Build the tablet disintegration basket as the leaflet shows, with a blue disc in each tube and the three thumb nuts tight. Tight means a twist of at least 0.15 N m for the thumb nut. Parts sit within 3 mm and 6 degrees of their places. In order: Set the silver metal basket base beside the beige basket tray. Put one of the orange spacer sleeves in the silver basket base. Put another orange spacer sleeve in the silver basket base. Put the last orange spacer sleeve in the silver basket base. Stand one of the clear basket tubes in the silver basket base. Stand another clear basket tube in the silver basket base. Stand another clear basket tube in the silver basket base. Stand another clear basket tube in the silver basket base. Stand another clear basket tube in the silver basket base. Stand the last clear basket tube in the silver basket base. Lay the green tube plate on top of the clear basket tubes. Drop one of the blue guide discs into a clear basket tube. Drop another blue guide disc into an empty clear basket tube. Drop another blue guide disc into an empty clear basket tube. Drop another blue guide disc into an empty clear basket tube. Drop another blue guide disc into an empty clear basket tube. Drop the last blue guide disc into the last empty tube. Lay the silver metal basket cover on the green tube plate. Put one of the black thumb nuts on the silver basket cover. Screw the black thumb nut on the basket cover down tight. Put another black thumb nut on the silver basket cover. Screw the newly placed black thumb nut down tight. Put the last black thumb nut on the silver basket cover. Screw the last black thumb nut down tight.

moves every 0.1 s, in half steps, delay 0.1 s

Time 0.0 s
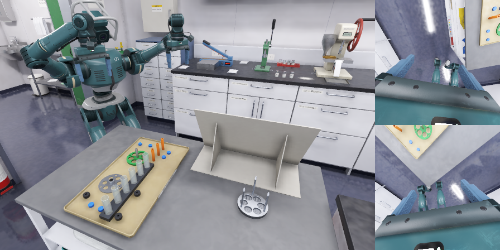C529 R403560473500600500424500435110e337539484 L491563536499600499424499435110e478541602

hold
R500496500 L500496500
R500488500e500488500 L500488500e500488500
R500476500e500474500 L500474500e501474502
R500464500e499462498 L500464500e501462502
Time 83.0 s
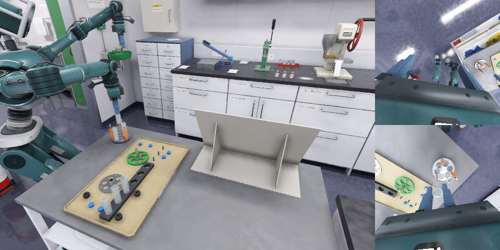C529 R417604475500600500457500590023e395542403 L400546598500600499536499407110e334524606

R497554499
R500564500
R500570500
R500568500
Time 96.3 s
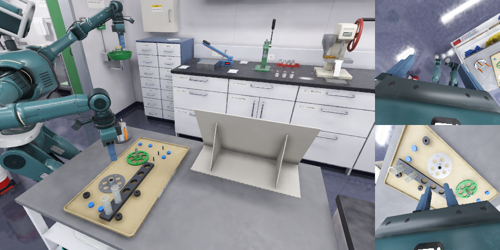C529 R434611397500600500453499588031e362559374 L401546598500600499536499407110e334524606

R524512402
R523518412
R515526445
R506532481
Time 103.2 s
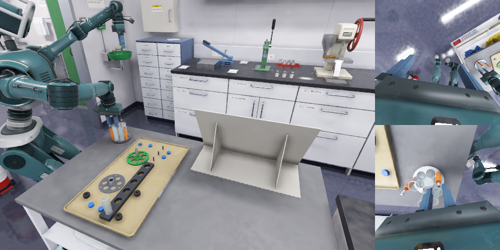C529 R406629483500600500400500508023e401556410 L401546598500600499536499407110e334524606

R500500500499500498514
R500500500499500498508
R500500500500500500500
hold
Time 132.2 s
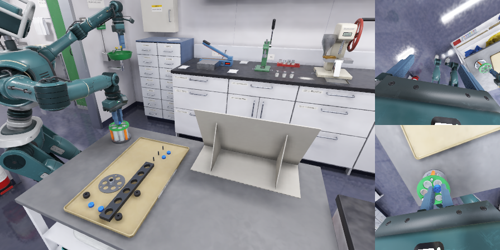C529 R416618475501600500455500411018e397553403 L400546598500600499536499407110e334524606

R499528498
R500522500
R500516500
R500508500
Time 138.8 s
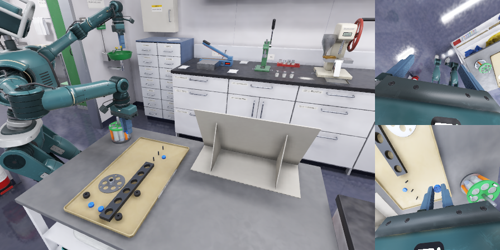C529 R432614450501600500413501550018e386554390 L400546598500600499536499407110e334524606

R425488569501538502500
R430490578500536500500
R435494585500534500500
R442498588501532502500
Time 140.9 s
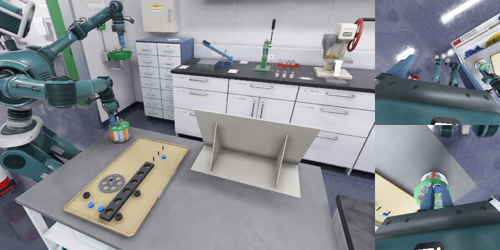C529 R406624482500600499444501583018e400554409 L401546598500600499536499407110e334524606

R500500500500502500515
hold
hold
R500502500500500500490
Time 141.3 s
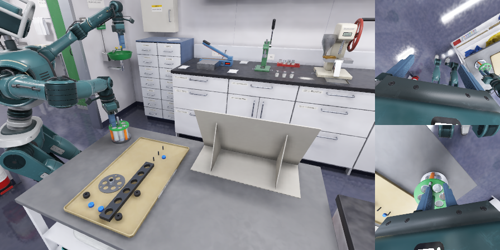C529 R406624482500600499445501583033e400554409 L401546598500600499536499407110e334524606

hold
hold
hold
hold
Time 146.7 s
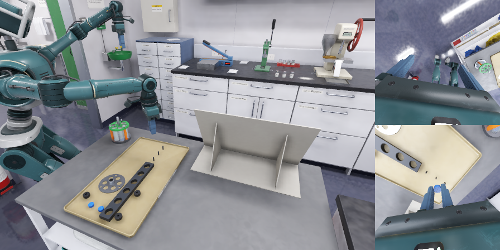C529 R459610447501600500461500592018e397551403 L400546598500600499536499407110e334524606

R414468551501504502500
R411476554501506502500
R409484555
R409488555501504502500
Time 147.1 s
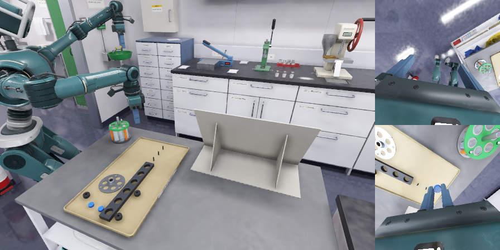C529 R442604457501600500464500593018e393549399 L401546598500600499536499407110e334524606

R409494555501504502500e497488499
R409500555499504503500
R409508555499504503500
R412516552501504502500
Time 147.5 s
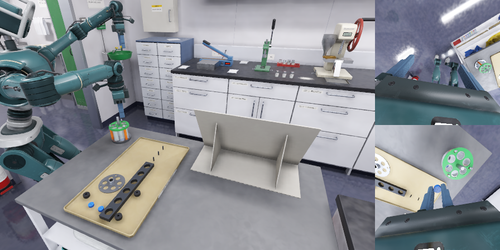C529 R423603468501600499467501594018e393547398 L400546598500600499536499407110e334524606

R430538543501504502500
R452556529
R476556515500502500500
R491542505
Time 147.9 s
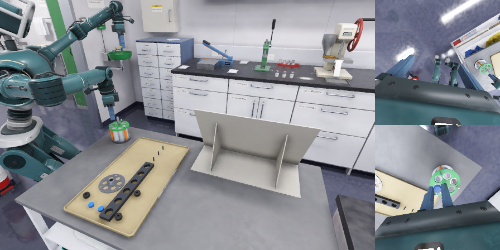C529 R409613476500600499469501595018e396550402 L401546598500600499536499407110e334524606

R498524501
hold
hold
hold
R502510499
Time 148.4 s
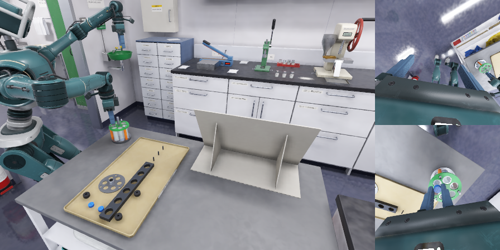C529 R409617476501600500469501595018e396551402 L401546598500600499536499407110e334524606

R500522500
R500528500
R497526499e503502505
R499522498
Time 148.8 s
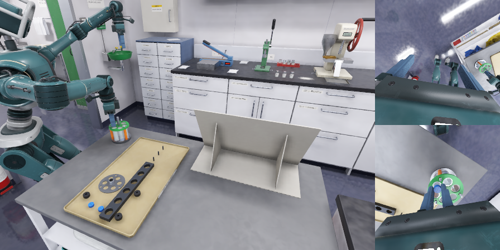C529 R409622476500600499470501595018e397552403 L401546598500600499536499407110e334524606

R500516500
R500510500
hold
hold
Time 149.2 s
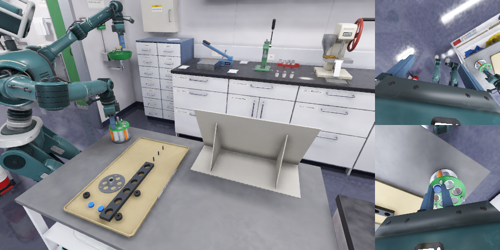C529 R409624476500600500470501595018e397553403 L400546598500600499536499407110e334524606

R500502500500500500504
hold
hold
R501502502500500500497
hold
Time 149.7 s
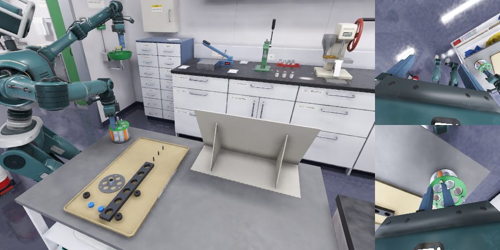C529 R409624476500600500470501595022e397553403 L400546598500600499536499407110e334524606

hold
hold
hold
hold
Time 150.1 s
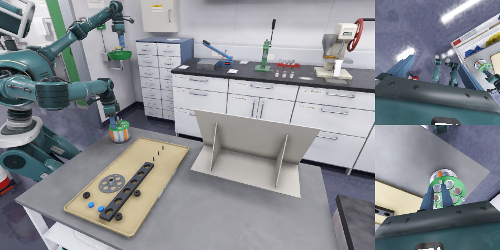C529 R409624476500600500469500595019e397553403 L400546598500600499536499407110e334524606

R500486500500500500508
R500468496
R502456474
R502454447
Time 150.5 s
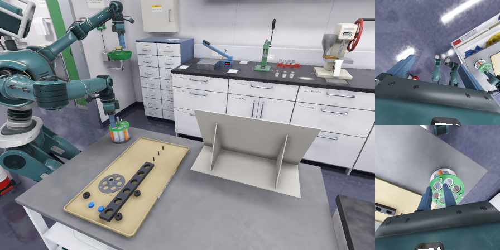C529 R409618474500600500469500595027e395551401 L401546598500600499536499407110e334524606

R505466421
R507484404
R507496395
R506498394
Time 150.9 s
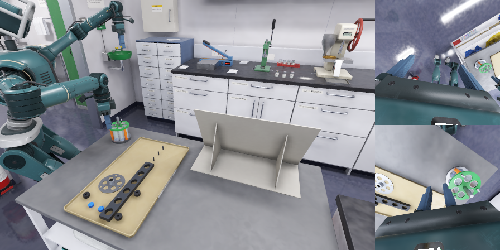C529 R410614457500600500469500595027e385553389 L401546598500600499536499407110e334524606

R507498395498498501500
R507500395
R506504394
R506506394500500500500
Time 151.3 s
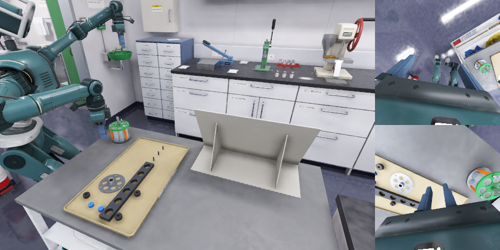C529 R412613435500600500469500595027e368557377 L401546598500600499536499407110e334524606

R507508395
R507510395e437520483
R507510395e446522487
R507514395500498500500e453518491
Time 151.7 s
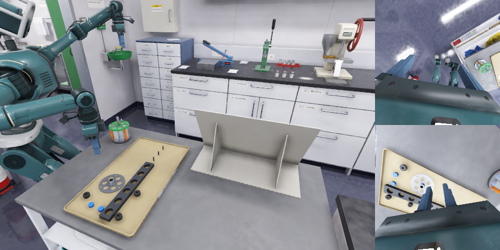C529 R414615409500600501468499595027e349563370 L401546598500600499536499407110e334524606

R507518395e461512493
R508520397
R506526398
R506534402
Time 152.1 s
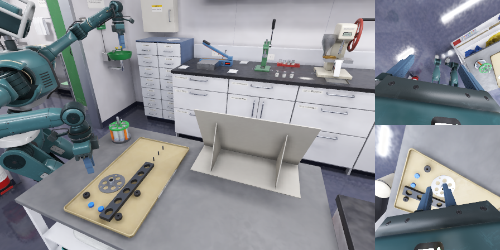C529 R416620387500600501468499595027e342564369 L401546598500600499536499407110e334524606

R506550419497498499500
R505562439e498508501
R502558468e503504501
R502542490e507500501
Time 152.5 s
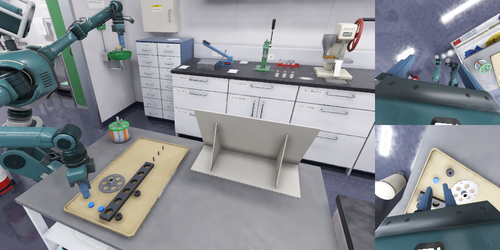C529 R416630374500600500467500594027e342564369 L401546598500600499536499407110e334524606

R500522500
hold
hold
R501510502
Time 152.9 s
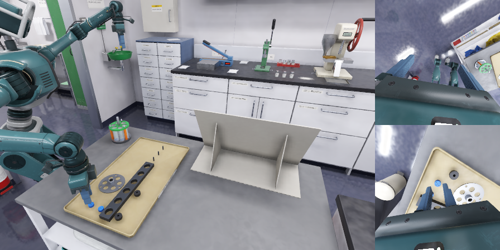C529 R416634374500600500467500594027e343564369 L401546598500600499536499407110e334524606

R501520502
R501528502
R498530501
R500526500
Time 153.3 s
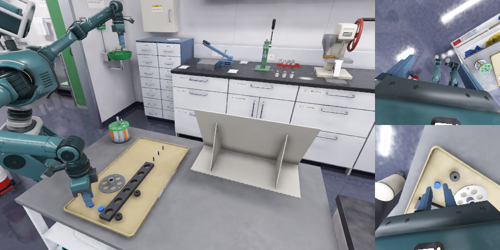C529 R417639374500600500467500594027e344564369 L401546598500600499536499407110e334524606

R500520500
R500512500
hold
hold
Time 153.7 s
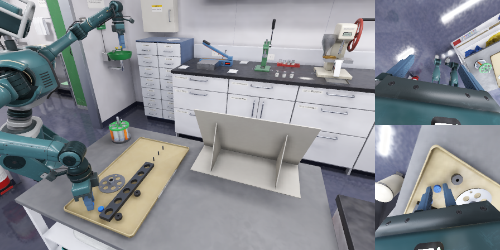C529 R416643374500600500467500594027e345564369 L401546598500600499536499407110e334524606

hold
R500498500502500499489
hold
R500500500500500500500
hold
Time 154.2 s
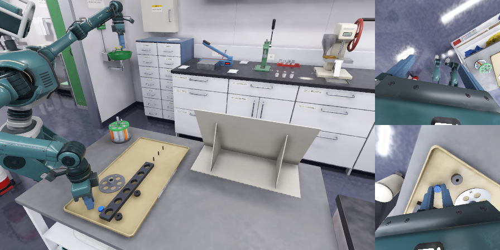C529 R416642374500600501467500594018e345564369 L401546598500600499536499407110e334524606

R500492500
R500474500500500500497
R500446500500498500500
R501418502500494500500e481508498
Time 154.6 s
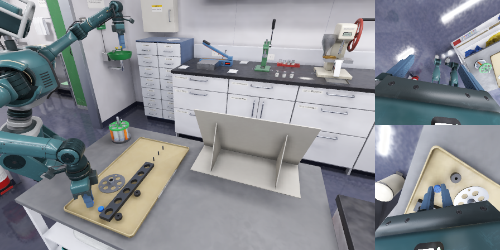C529 R416639374500600500467500594018e344564369 L401546598500600499536499407110e334524606

R499404512500490500500e486506498
R498400532500486500500e493502499
R495412556499482503500e507500501
R497426578501480502500e514500502
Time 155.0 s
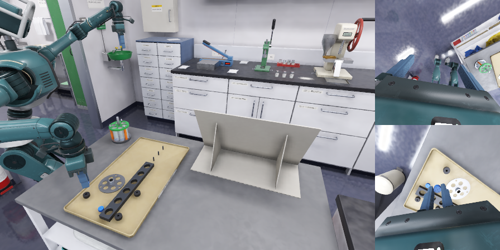C529 R416616380500600500457500590018e341565369 L400546598500600499536499407110e334524606

R497442596501478502500
R496454603500476500500
R495464608500474500500
R495470608501474502500
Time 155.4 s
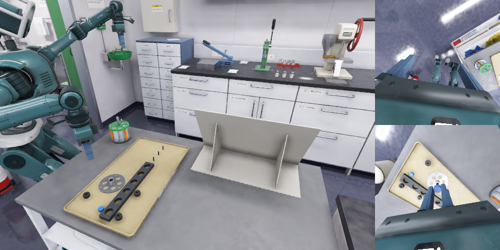C529 R415606399501600500444501583018e345563369 L401546598500600499536499407110e334524606

R496476610501474502500
R494480611501472502500
R495484613500472500500
R495488613502472499500
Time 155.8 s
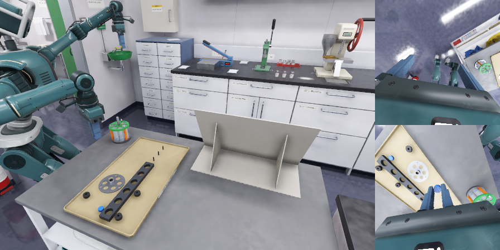C529 R414601422500600499428500570018e357559372 L401546598500600499536499407110e334524606

R495490613503472501500
R494492611501472502500e577468546
R495496613500472500500e581466553
R496498612502472499500
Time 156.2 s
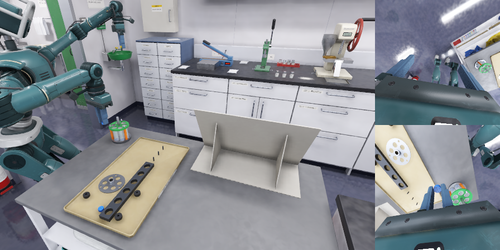C529 R412599446500600499416500553018e373554380 L401546598500600499536499407110e334524606

R495502613502474499500
R496506612500476500500
R494510611500476500500
R494516611503478501500e562486592
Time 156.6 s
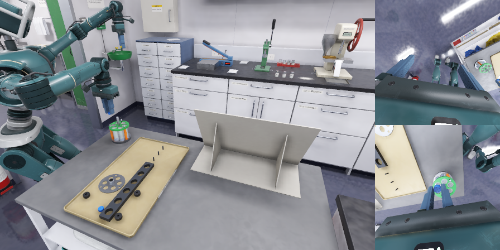C529 R411600470500600499407501536018e391548395 L401546598500600499536499407110e334524606

R495534592502482499500e548492581
R498564562502484499500
R500572531502488499500
R501560511502492499500
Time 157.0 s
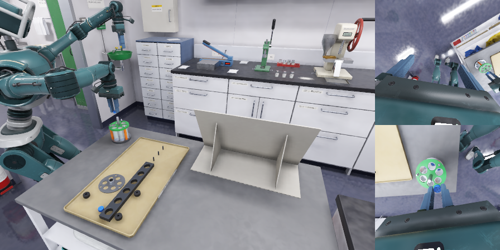C529 R410612488500600499403500523018e402549414 L401546598500600499536499407110e334524606

R501538502500496500500
R500516500
hold
R501500497
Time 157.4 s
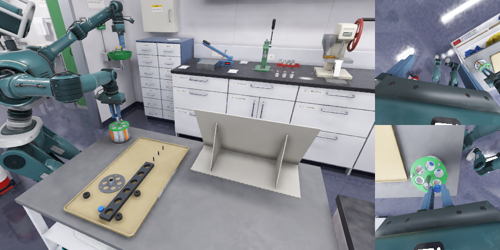C529 R410616488500600499402500521018e403551414 L401546598500600499536499407110e334524606

hold
R500506500
R500516500
R499524498
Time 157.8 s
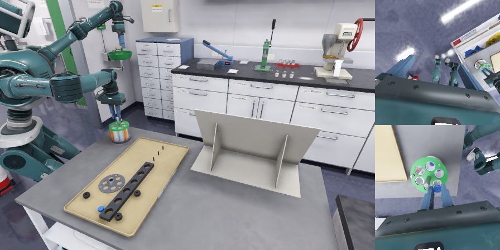C529 R410618488500600499402500521018e403552414 L401546598500600499536499407110e334524606

R499528498
R500526500
R500520500
R500512500
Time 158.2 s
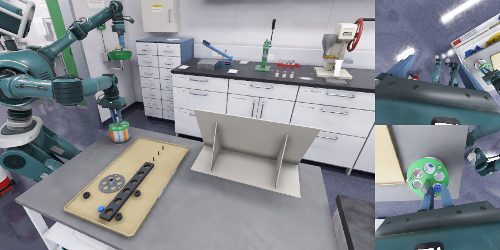C529 R410623488500600499402500521018e403554415 L401546598500600499536499407110e334524606

hold
hold
R500500500500500500504
hold
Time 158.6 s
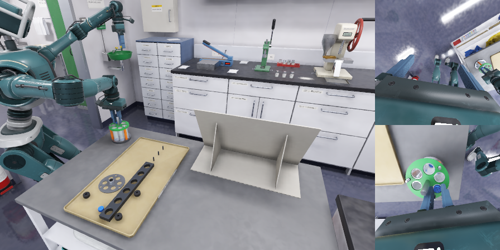C529 R410624488500600499402500521018e403555415 L401546598500600499536499407110e334524606

R500500500500500500497
hold
hold
hold
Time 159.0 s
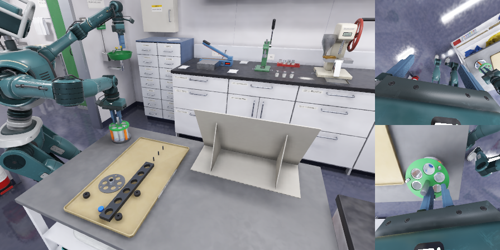C529 R410624488500600499402500521019e403555415 L401546598500600499536499407110e334524606

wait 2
R500484500500500500508
R500464500500498500500
R500436500502496499500
R502418495500492500500
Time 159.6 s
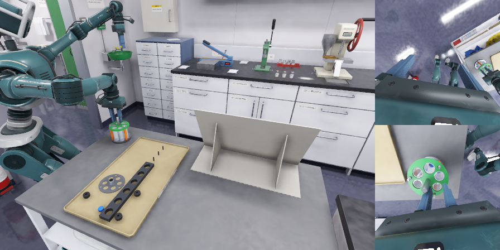C529 R410619488500600500402500520027e402552414 L401546598500600499536499407110e334524606

R506424463500486500500e478470462
R511446429500482500500e462482434
R513468406500480500500e448498416
R513482397498478501500e442510417
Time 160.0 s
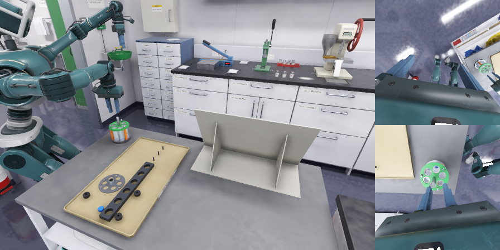C529 R411605481501600500401501511027e398548406 L401546598500600499536499407110e334524606

R513488394498474501500e437516420
R513492394498472501500e434520428
R513498394500472500500e432522436
R513500394500470500500e428522442
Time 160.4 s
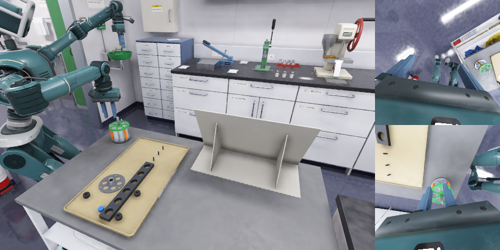C529 R414602458500600500400500493027e385551389 L400546598500600499536499407110e334524606

R515500393498468501500
R515502393498468501500
R513504394500468500500
R513506394499466498500
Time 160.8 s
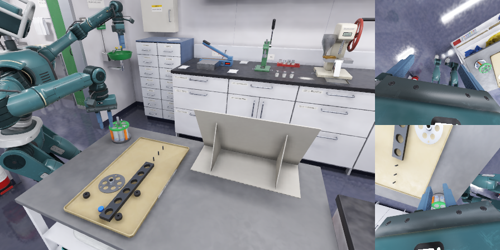C529 R418602433500600500405500468027e366557376 L401546598500600499536499407110e334524606

R513508394497466499500
R513510394498468501500
R514512396500468500500
R514516396499468498500
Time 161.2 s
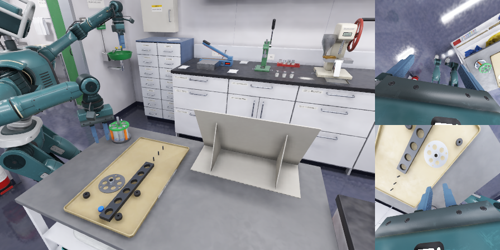C529 R421604410500600500416500446027e355560372 L401546598500600499536499407110e334524606

R514520396497468499500e475510495
R513522397498470501500e482510496
R513528399500472500500e487508497
R513538402499472498500e495504498
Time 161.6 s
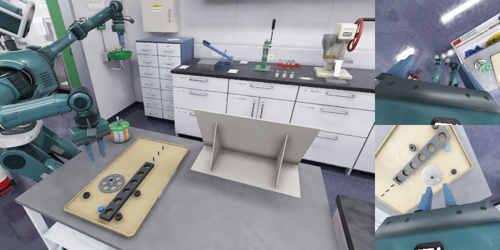C529 R424608391500600500428500430027e351561370 L401546598500600499536499407110e334524606

R513552410499474498500e497500499
R509566426497478499500e505502502
R507580456497480499500
R505588484499484498500
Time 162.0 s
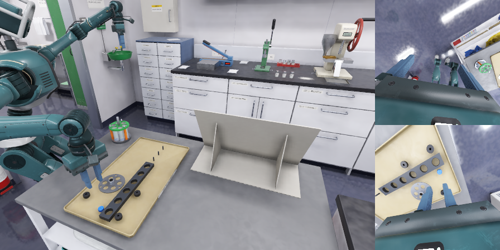C529 R426618372500600500442500418027e351562370 L401546598500600499536499407110e334524606

R501574497500490500500
R501548502500494500500
R499522503
hold
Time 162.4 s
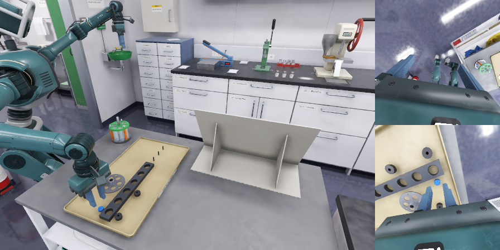C529 R427634369500600500450500414027e353561371 L401546598500600499536499407110e334524606

R500500500
hold
R500502500
R500510500
R502518499
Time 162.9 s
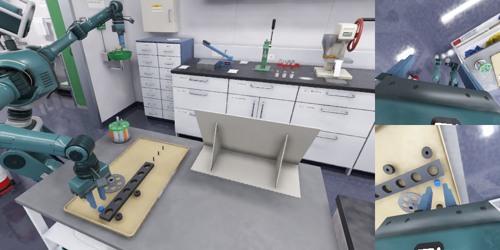C529 R426635369500600500450500413027e353561371 L401546598500600499536499407110e334524606

R502526499
R500530500
R500526500
R500520500
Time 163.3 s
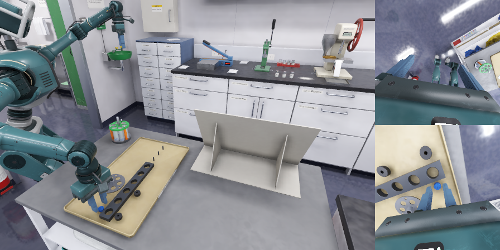C529 R427640369500600500450500413027e356561372 L401546598500600499536499407110e334524606

R500512500
hold
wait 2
R500500500500500500489
hold
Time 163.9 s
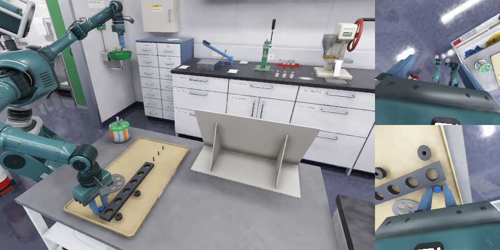C529 R427643369500600500450500413027e356561372 L401546598500600499536499407110e334524606

hold
hold
R500490500
R500472500500500500497
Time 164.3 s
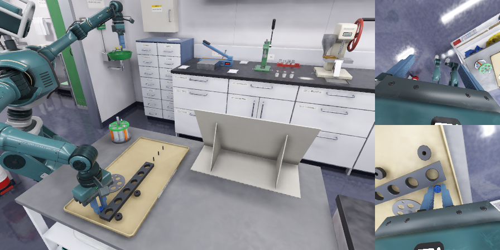C529 R427642369500600500450500413018e356561372 L401546598500600499536499407110e334524606

R500446500
R501420502500504500500
R499402507500510500500
R498396519500512500500e485506497
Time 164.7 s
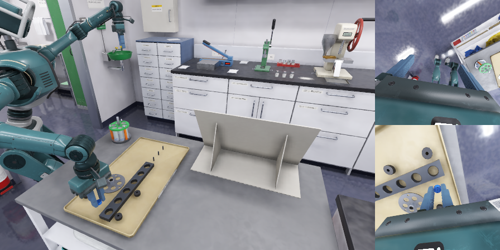C529 R427632369500600500449500414018e353561371 L401546598500600499536499407110e334524606

R496404540500516500500e495508498
R495418565501518502500
R494432586501520502500
R494446598501520502500
